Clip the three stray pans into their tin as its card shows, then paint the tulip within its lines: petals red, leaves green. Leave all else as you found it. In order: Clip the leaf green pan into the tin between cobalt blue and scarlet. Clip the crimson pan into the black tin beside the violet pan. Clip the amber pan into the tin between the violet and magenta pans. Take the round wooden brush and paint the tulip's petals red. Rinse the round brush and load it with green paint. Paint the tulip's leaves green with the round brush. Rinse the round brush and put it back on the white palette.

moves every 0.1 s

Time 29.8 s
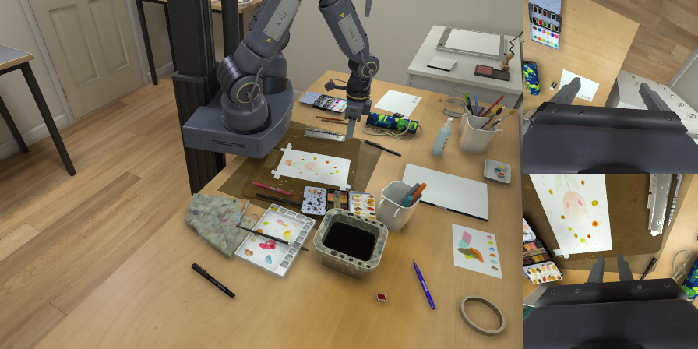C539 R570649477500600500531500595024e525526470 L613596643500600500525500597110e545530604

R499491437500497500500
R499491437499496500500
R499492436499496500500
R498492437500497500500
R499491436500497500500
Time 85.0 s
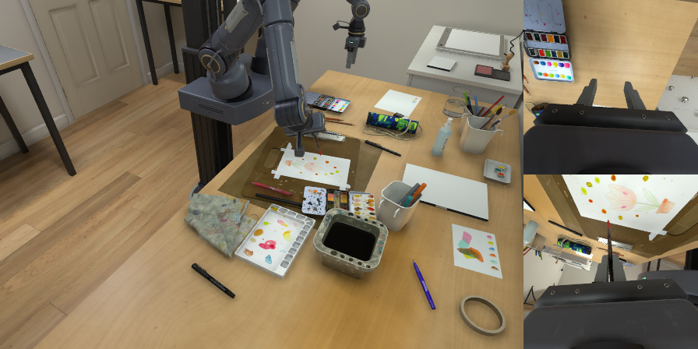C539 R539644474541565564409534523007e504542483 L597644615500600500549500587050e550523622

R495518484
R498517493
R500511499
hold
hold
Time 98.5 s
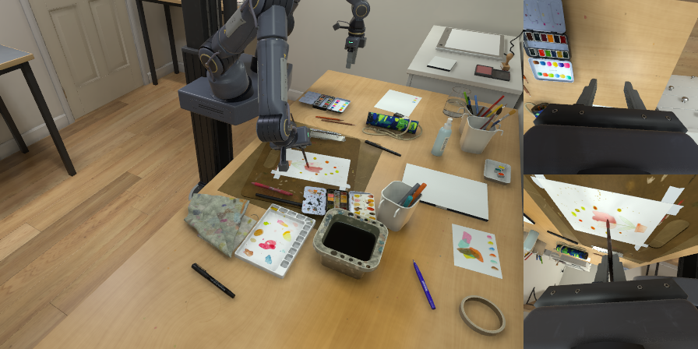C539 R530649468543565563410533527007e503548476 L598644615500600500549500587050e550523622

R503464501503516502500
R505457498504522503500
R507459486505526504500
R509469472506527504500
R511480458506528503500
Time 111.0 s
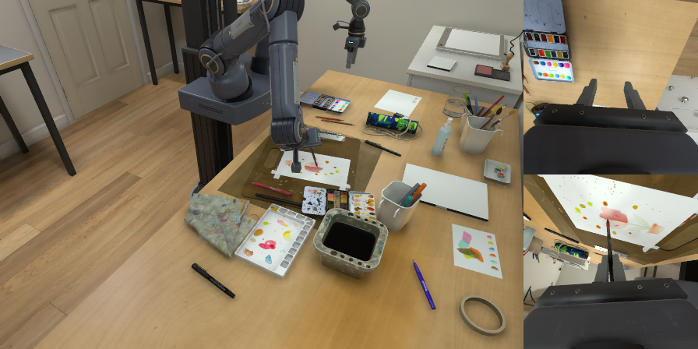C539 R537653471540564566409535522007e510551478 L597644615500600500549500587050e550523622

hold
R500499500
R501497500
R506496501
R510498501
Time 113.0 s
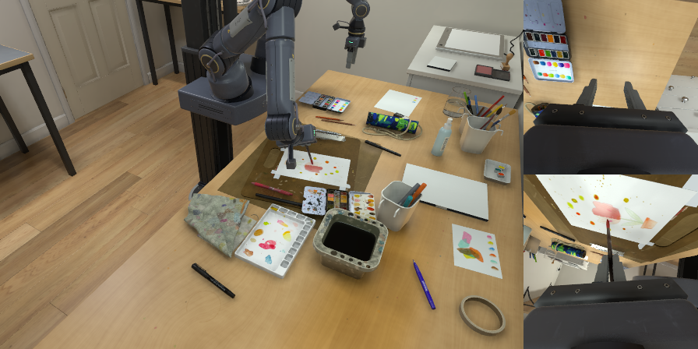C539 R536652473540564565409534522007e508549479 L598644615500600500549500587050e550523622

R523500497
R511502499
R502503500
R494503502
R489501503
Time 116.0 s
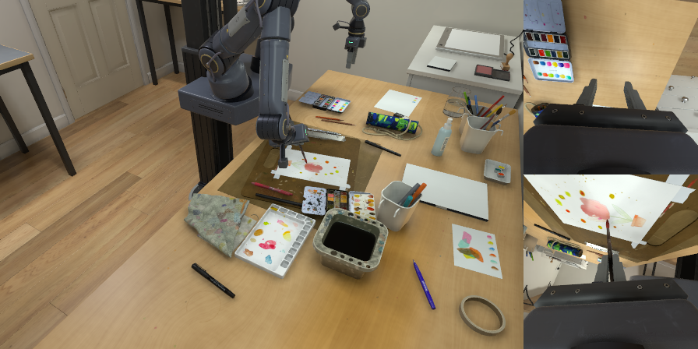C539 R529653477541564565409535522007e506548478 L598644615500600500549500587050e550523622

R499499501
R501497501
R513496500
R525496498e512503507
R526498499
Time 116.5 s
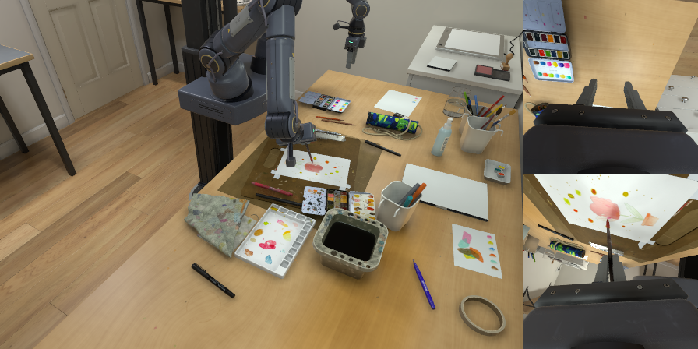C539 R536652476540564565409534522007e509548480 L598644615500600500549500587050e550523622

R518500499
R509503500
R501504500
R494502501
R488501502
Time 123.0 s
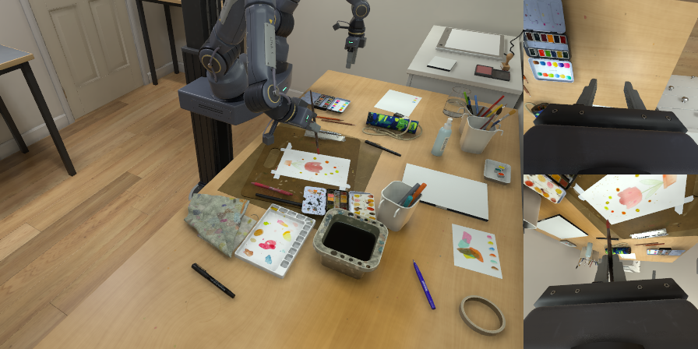C539 R539629456569562537441519578007e496534487 L598644615500600500549500587050e550523622

R512494434505529503500
R511494434505529504500
R511495432506529504500
R511495433505528504500
R511495430505529504500
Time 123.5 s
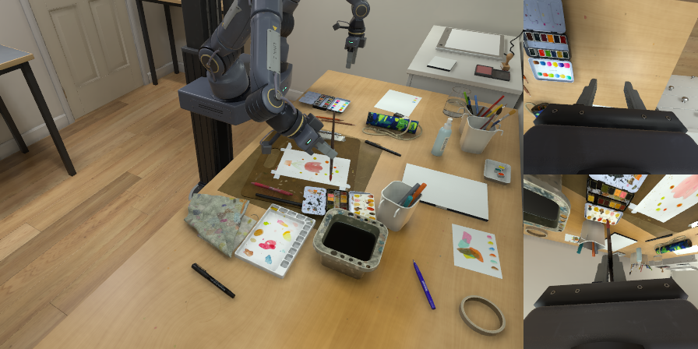C539 R544627420576565506486507599007e500541481 L597644615500600500549500587050e550523622

R511494431505529503500
R510495430505528503500
R509496435504522503500
R507498439503517502500
R505506451501510501500
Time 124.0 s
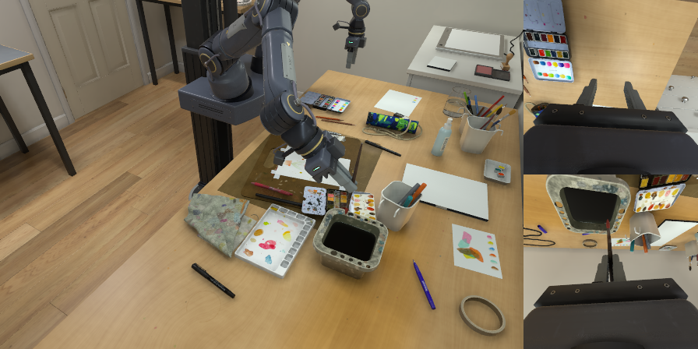C539 R549625386570570483525499597007e505555471 L598644615500600500549500587050e550523622

R503516466
R501528481
R500536493
R500533499
R499523502
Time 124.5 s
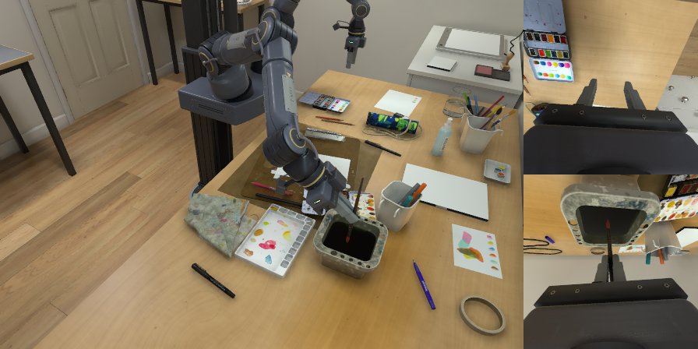C539 R550640379570569481526500596007e505569463 L597644615500600500549500587050e550523622

R500512509
R500504516
R500499513
hold
hold
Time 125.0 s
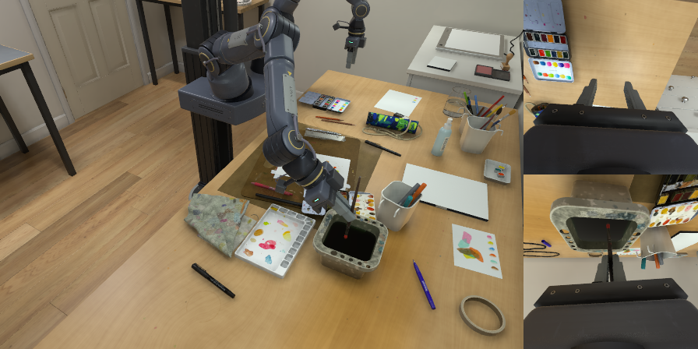C539 R550642383569569481526500596007e507567465 L597644615500600500549500587050e550523622

hold
R505499497
R509499492
R504499485
R496499481
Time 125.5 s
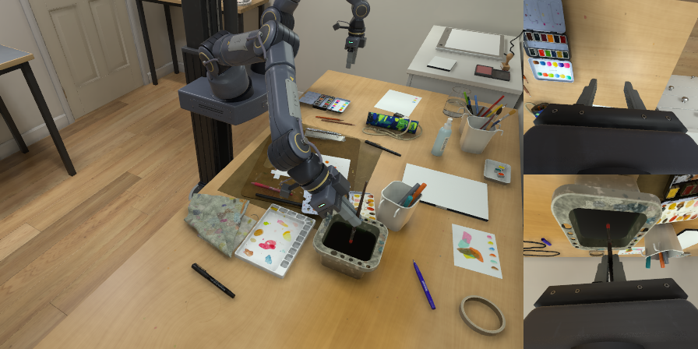C539 R552642379569570481526500597007e507571463 L598644615500600500549500587050e550523622

R489499486
R486498495
R488498507
R494499516
R504499520
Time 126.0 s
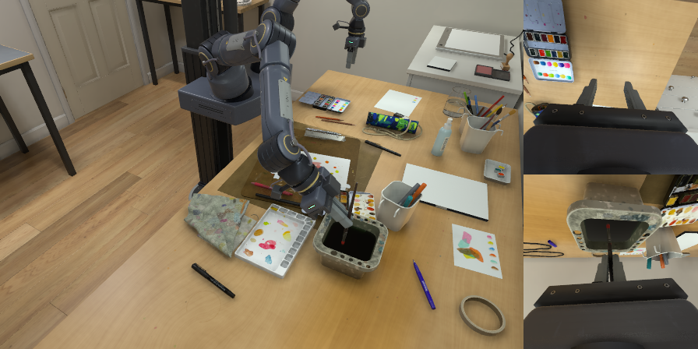C539 R547642380570569481527500596007e504570462 L597644615500600500549500587050e550523622

R510499517
R512499506
R510499495
R504499486
R496499481
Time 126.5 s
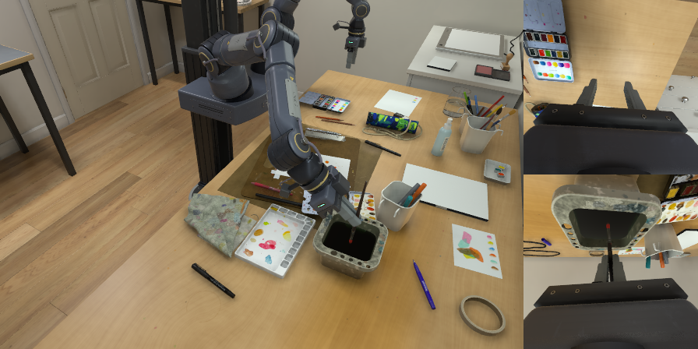C539 R552642379569570481526500597007e506571463 L598644615500600500549500587050e550523622

R489499485
R486499494
R489498507
R495498517
R503498520e511486513
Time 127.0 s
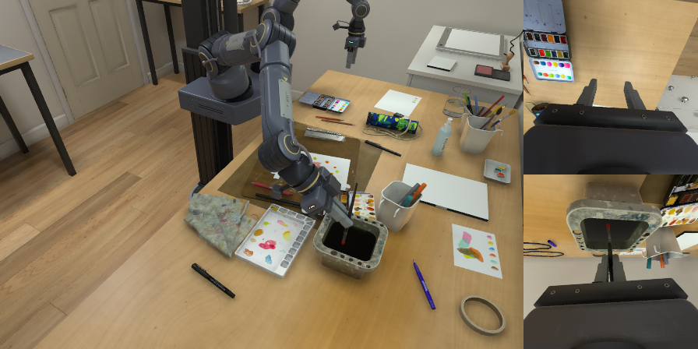C539 R548642380570569481527500596007e504570462 L597644615500600500549500587050e550523622

R509499517
R512499506
R511499495
R504500485
R497499481
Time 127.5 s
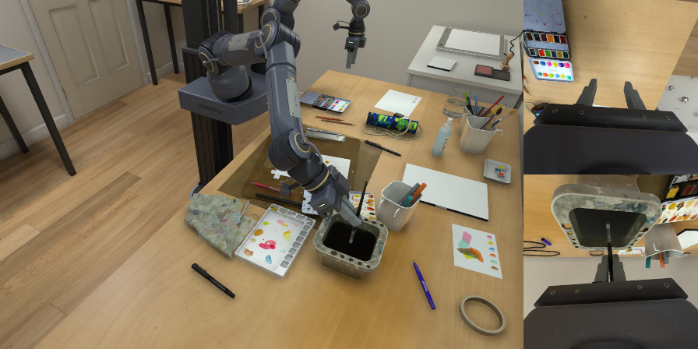C539 R552642379569570481526500596007e507571463 L598644615500600500549500587050e550523622

R489499485
R487499495
R493499506
R502497513
R505487511
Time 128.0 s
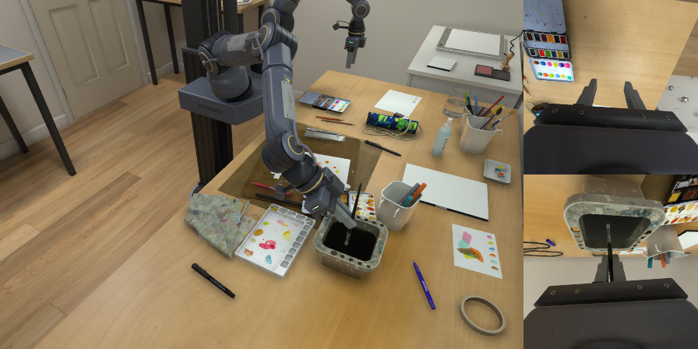C539 R550642379570569481526500596007e505572462 L597644615500600500549500587050e550523622

R503476505
R501466504
R502461507500499500500
R503468520500496500500
R504482535500493500500
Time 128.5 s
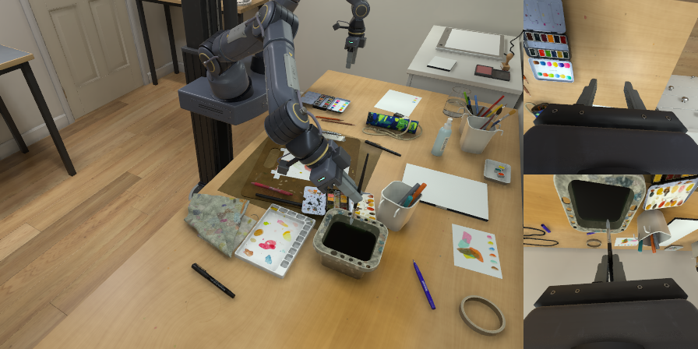C539 R551626385570569484523500597007e506561467 L597644615500600500549500587050e550523622

R505493549500491500500
R505499558500489500500
R505502564500488500500
R505503565500488500500
R505504566500487501500
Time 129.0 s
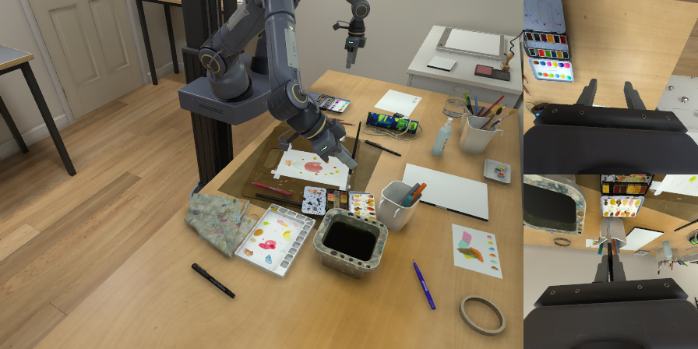C539 R554626415572569497504501600007e507545482 L597644615500600500549500587050e550523622

R505505567500487501500e499479527
R505505566501487500500e498481526
R505504565501488500500e496482525
R505503565500488500500
R505504566500488500500
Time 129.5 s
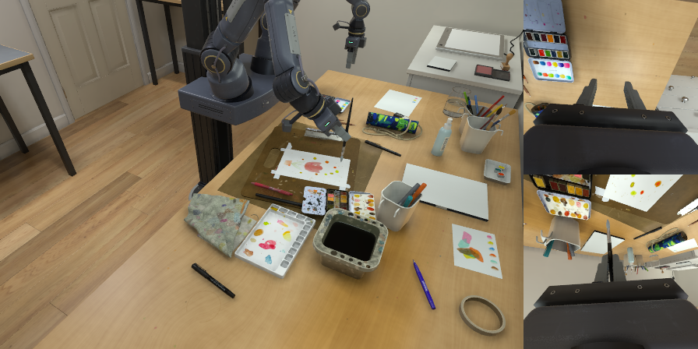C539 R558629450571569513482501598007e504534496 L598644615500600500549500587050e550523622

R505505566500487500500
R505504564500487500500
R505504563500488500500e497490521
R505504565501488501500
R505504566501488501500
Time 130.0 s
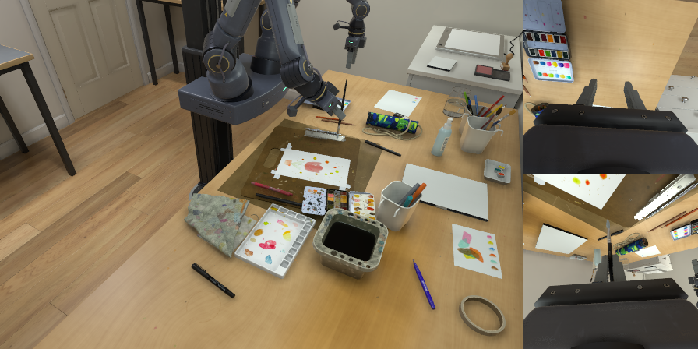C539 R561631484566570528461500592007e501527507 L598644615500600500549500587050e550523622

R505504565500488500500
R505504564500488499500
R504504563500488500500e503497521
R504504564500488500500e505498524
R504504564500488500500e505499524
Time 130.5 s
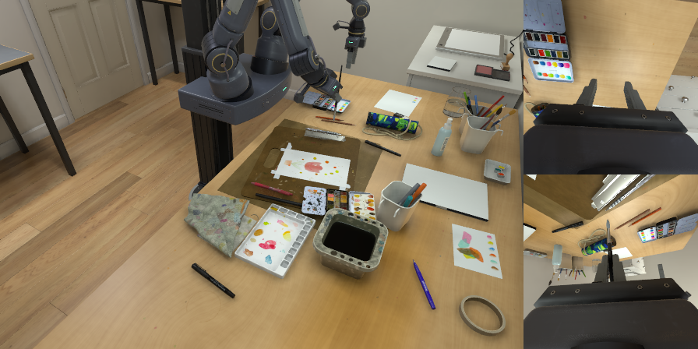C539 R564634517559570541442501581007e501525518 L598644615500600500549500587050e551523622

R505504566500488500500e506501524
R505503565500488500500e507502525
R504504563500488500500e508503525
R504504563501488500500e509505526
R505504564501488500500e509506528
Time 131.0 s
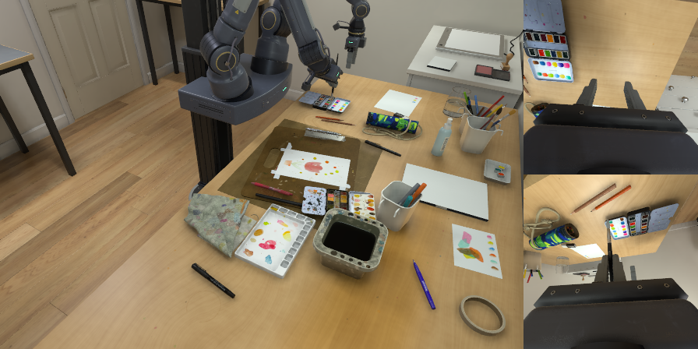C539 R567636552548570553425500567007e504526531 L598644615500600500549500587050e551523622

R505503564500488500500e508507529
R504503558500489499500e507507527
R503504553500490499500e508509525
R502509543500491500500e511511522
R501514529500494500500e514513517
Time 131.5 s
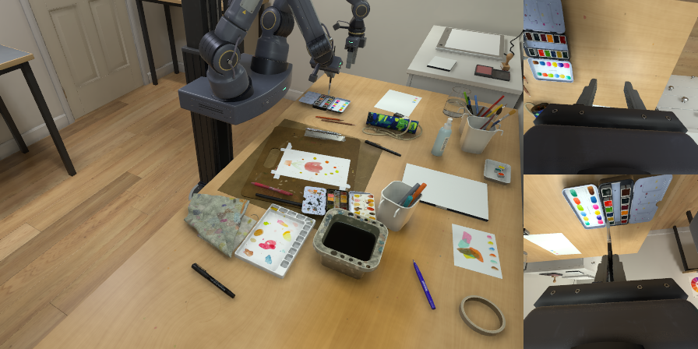C539 R570640579537570561414500552007e509530545 L598644616500600500549500587050e551523622

R500518516501497500500e516514512
R500516505
R500510501
R499503500
hold
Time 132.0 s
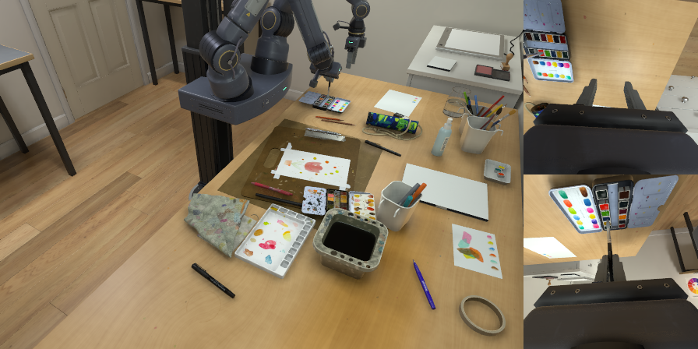C539 R570646582536570562414500551007e514535549 L598644615500600500549500587050e551523622

hold
hold
hold
hold
hold
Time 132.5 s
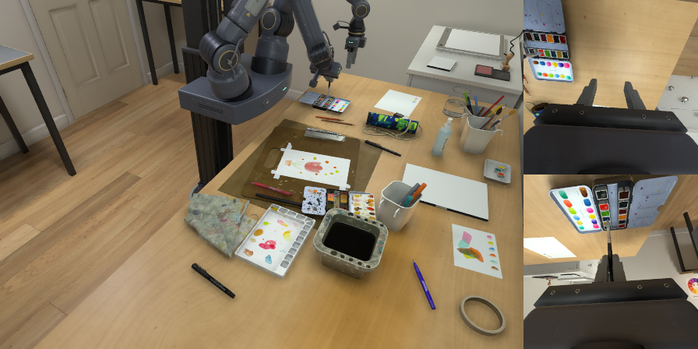C539 R570646582536570562414500551007e514535549 L598644615500600500549500587050e551523622

hold
R500505499
R500510499500500499500
R500510499
R499506500
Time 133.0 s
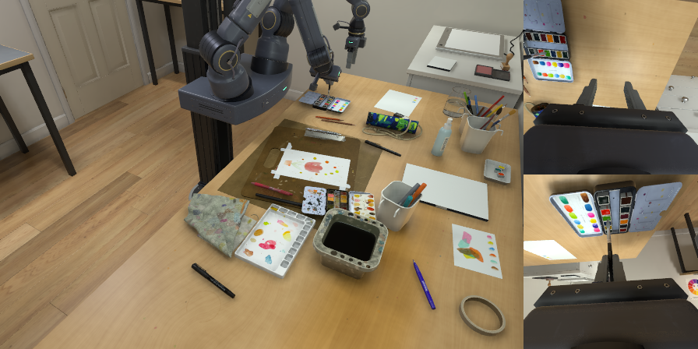C539 R571649582537569562414501551007e517537549 L598644615500600500549500587050e551523622

hold
hold
R498498500
R498494499
R498485499500498499500
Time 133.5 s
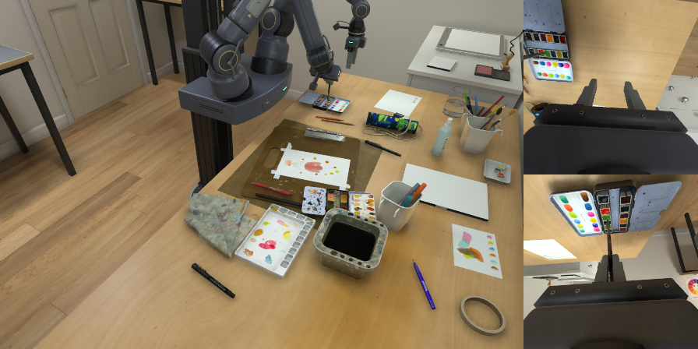C539 R570648582537569562414501551007e516537549 L598644615500600500549500587050e551523622

R496478496500496498500
R491473485500493497500e483484485
R485474473500491495500
R480484460500490495500
R478496453500490495500
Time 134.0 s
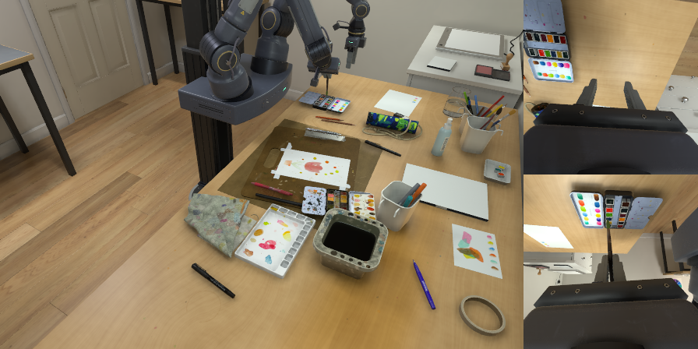C539 R564637569533567567408507538007e509529539 L598644615500600500549500587050e550523622

R477501447500490496500
R475503442500489495500e505502466
R474503442500489495500e506505468
R474504442500489495500
R474504440500489495500
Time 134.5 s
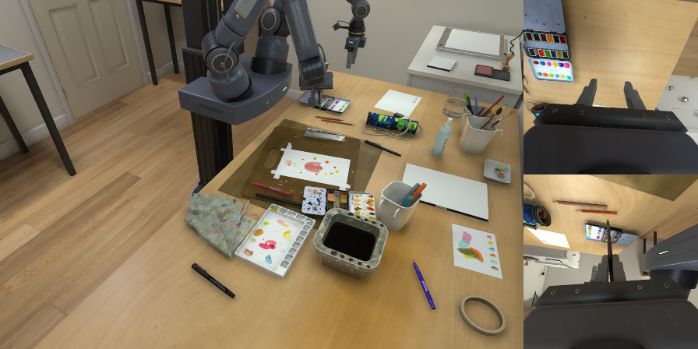C539 R551639539525564572403516520007e511530521 L598644615500600500549500587050e550523622

R475504441499490495500
R475503440499490495500
R475503441500489495500e506514468
R475504440500489495500
R476505442500489495500
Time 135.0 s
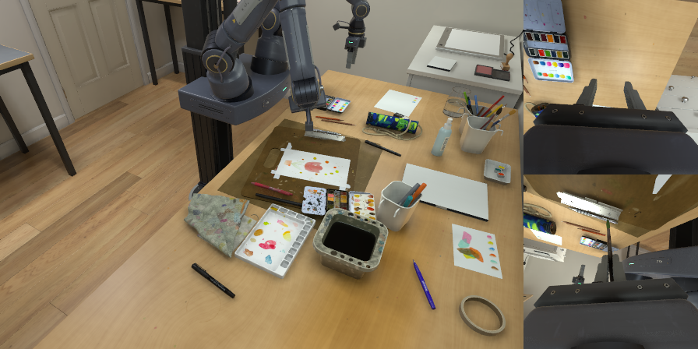C539 R538641507517563576403525501007e512536502 L598644615500600500549500587050e550523622

R476504442500490495500
R476504441500490495500
R477504444499490495500
R480505452499491496500
R485510464500493496500
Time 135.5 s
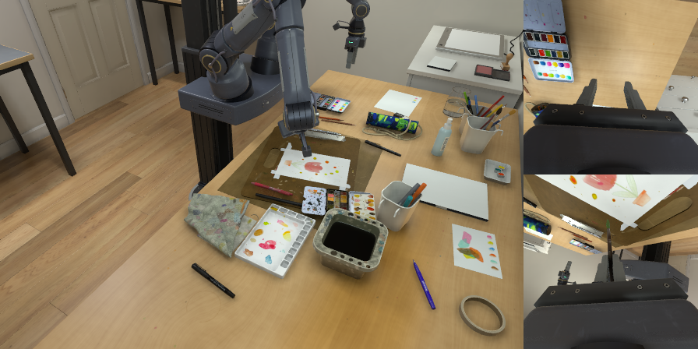C539 R526644479509562578407533484007e512547485 L598644615500600500549500587050e550523622

R489516475500495497500
R494518487
R498516495
R500510500
hold
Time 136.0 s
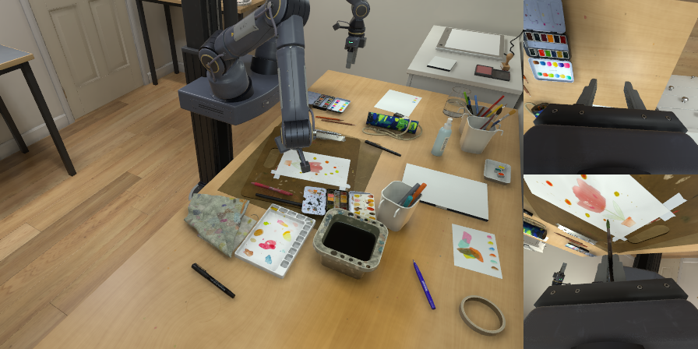C539 R524651474508562578408535482007e513555478 L598644615500600500549500587050e550523622

hold
hold
hold
hold
R499502501
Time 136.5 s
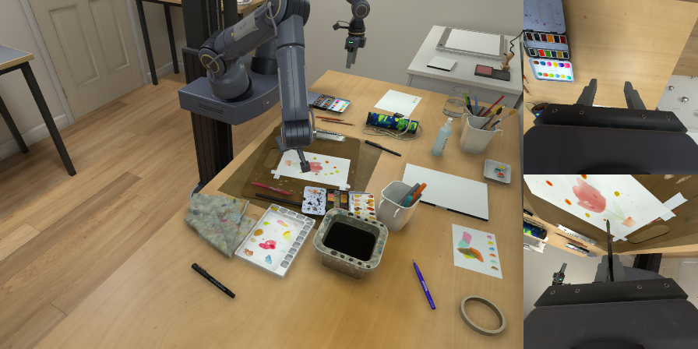C539 R524651474508562578408535482007e513555478 L598644615500600500549500587050e550523622

R498505501500500501500
R498506501
R499505500
R496502500e503504499
R492502499
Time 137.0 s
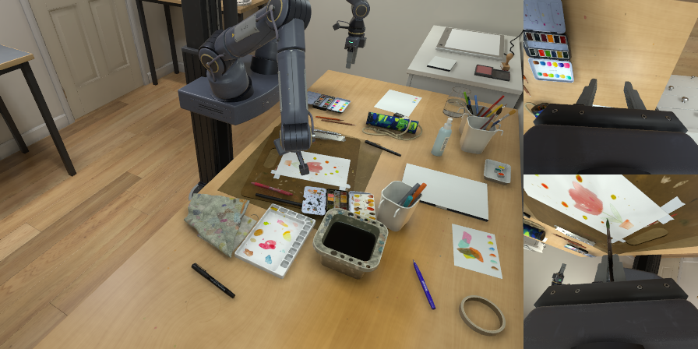C539 R523653474508561579408535482007e514556478 L598644615500600500549500587050e550523622

R488501498
R486501498
R489499498
R494498499
R497499500
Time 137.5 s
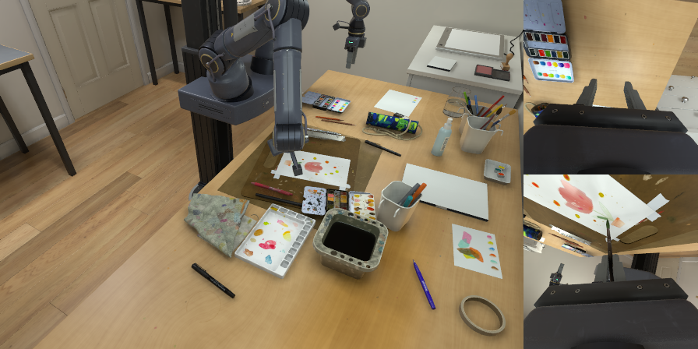C539 R519653473507562578408534482007e513556477 L597644615500600500549500587050e550523622

R499502501500500500500
hold
hold
hold
hold
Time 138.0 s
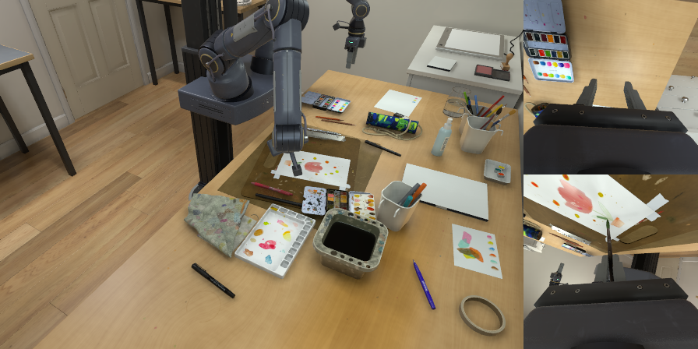C539 R519653473508561579408534482007e513556476 L597644615500600500549500587050e551523622

hold
hold
R500499501
R501497501
R510496503
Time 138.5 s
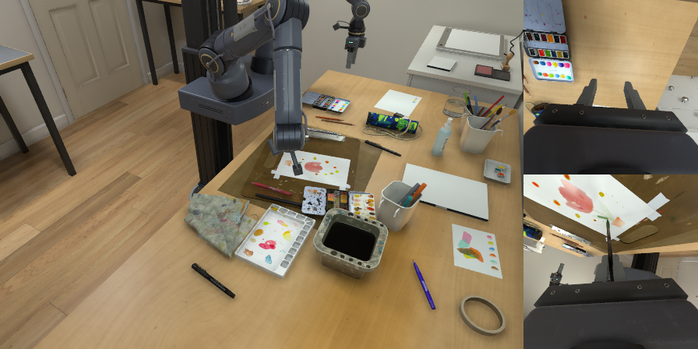C539 R520653473507562578408534482007e513556477 L598644615500600500549500587050e551523622

R518497506
R519499506
R513500505
R506502502
R501503501
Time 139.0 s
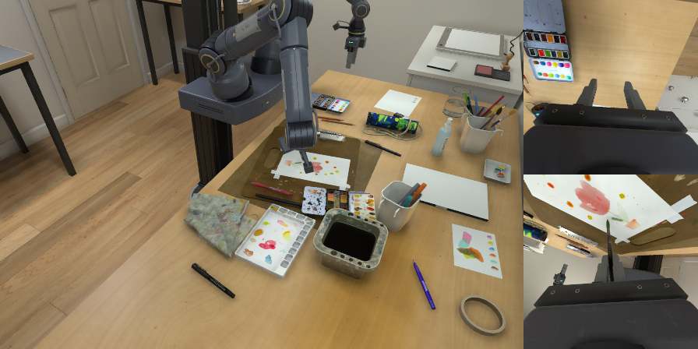C539 R527653475507562578408534482007e515556479 L598644615500600500549500587050e550523622

R496503500
R493501500
R490501500
R489500499
R488500499
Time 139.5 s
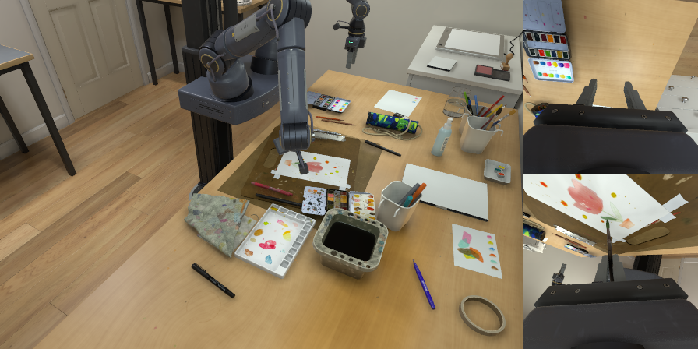C539 R523653475508561579408535482007e514556478 L598644615500600500549500587050e550523622

R487500498
R487500497
R488500497
R490500498
R492500498
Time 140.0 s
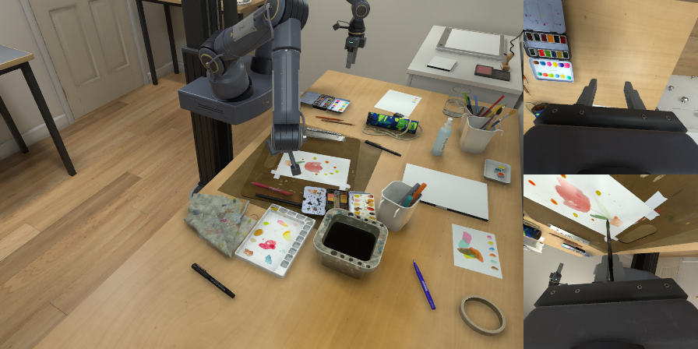C539 R518653474508562578408534482007e512556477 L597644615500600500549500587050e550523622

R496498499
R501497501
R513496504
R523497506
R524499506
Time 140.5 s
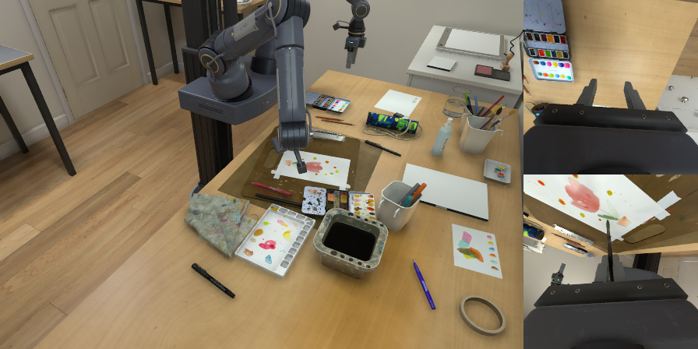C539 R523652475507562578408534482007e514555478 L598644615500600500549500587050e550523622

R517501504
R508502502
R501503501
R497502499
R494501497
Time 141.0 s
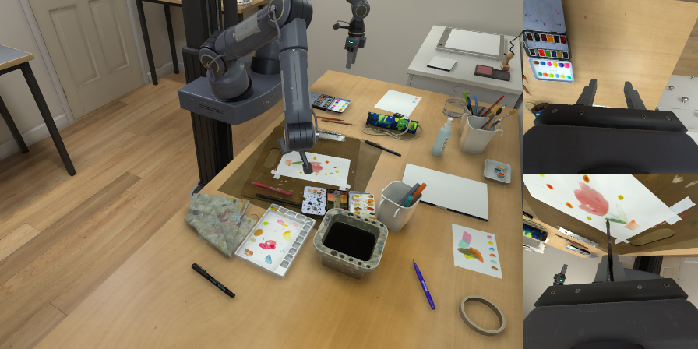C539 R526653475508561579408534482007e515556479 L597644615500600500549500587050e550523622

R492501496
R490501495
R488500496
R486500497
R486500499
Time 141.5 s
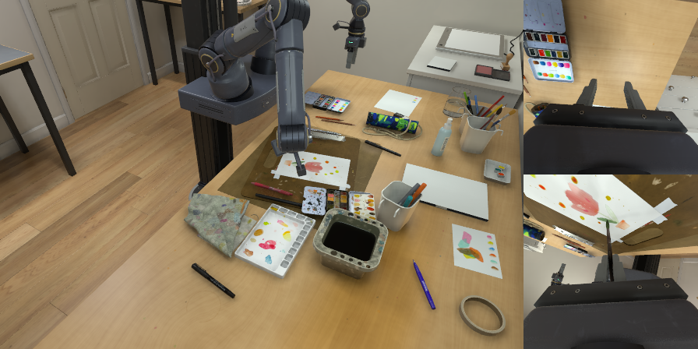C539 R521653473508561578408535482007e513556477 L598644615500600500549500587050e551523622

R487500501
R489500501
R491500501
R495498501
R499495501500501500500
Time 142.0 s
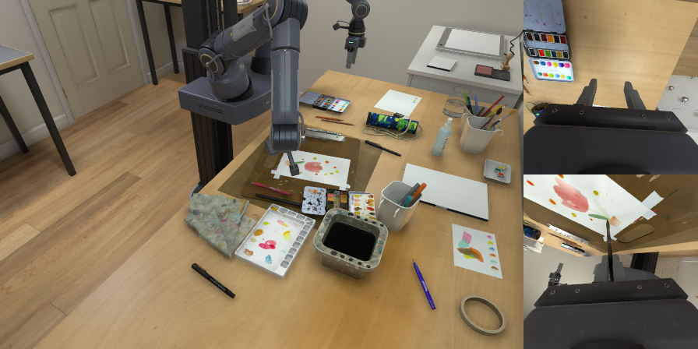C539 R517653473508562578408534482007e512555476 L597644615500600500549500587050e550523622

R501495501500506500500
R501495501500511500500
R502495501500519500500
R503495502500526500500e488489500
R504496501500530500500
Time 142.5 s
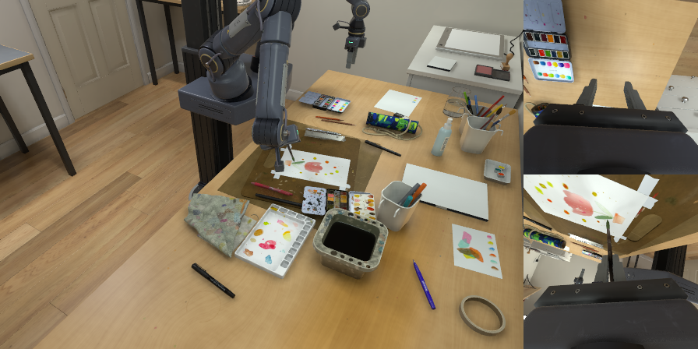C539 R519651474531562572407534511007e507551476 L597644615500600500549500587050e550523622

R506497501500530499500
R507498500501532499500
R507499500501531500500
R507501500500529500500
R507502500500526500500
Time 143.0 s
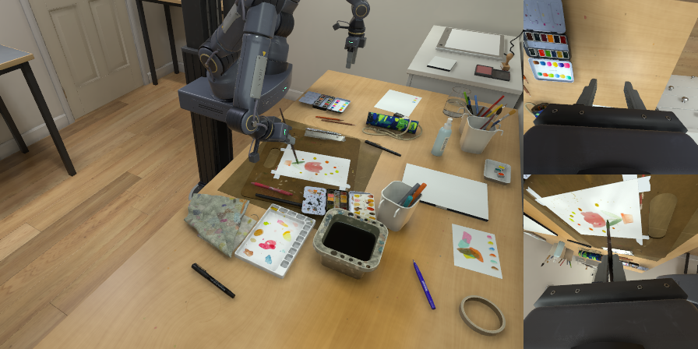C539 R523651474565561545427534559007e500544477 L597644615500600500549500587050e550523622

R506502500500520500500
R504502500500512500500
R501501500500506500500
hold
R499499501
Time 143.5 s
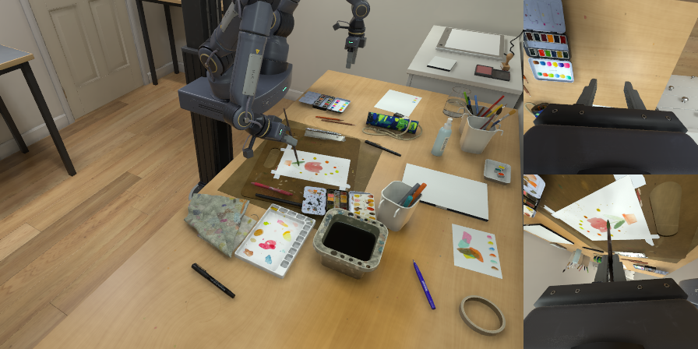C539 R524651473572561534438534571007e498543477 L598644615500600500549500587050e550523622

hold
R500499501
hold
hold
R500499501
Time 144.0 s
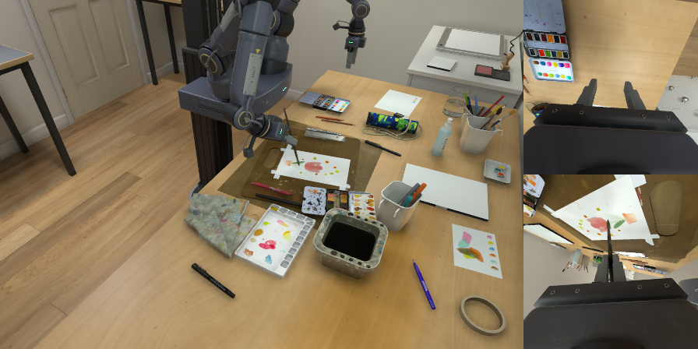C539 R524651474572561534438534570007e498543477 L597644615500600500549500587050e550523622

hold
hold
hold
R499501500
R499504499e506505498
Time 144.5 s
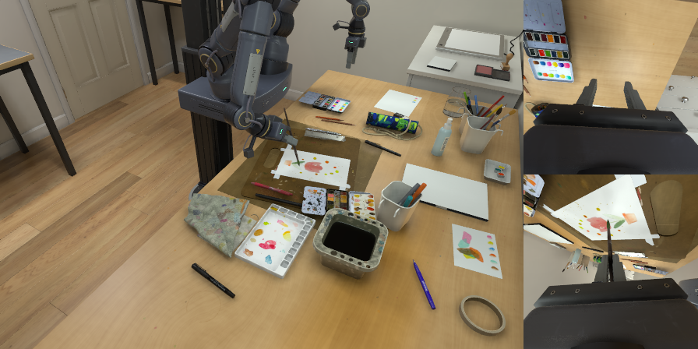C539 R524652474572561534438534570007e498543477 L597644615500600500549500587050e550523622

R499505500
R499505501
R496503503
R494501506
R492501509
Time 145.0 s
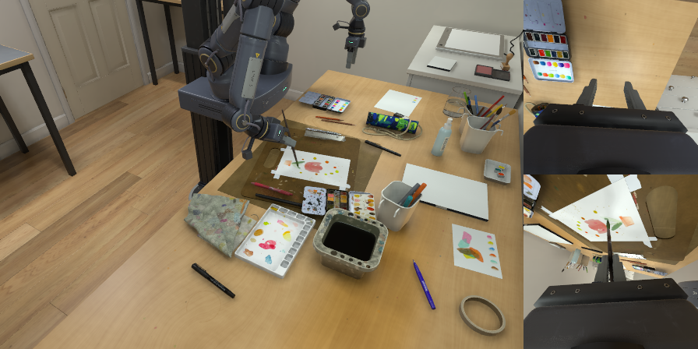C539 R523653475572560534438535570007e499545476 L597644615500600500549500587050e550523622

R491500510
R493499508
R495498504
R498500502
R499502501
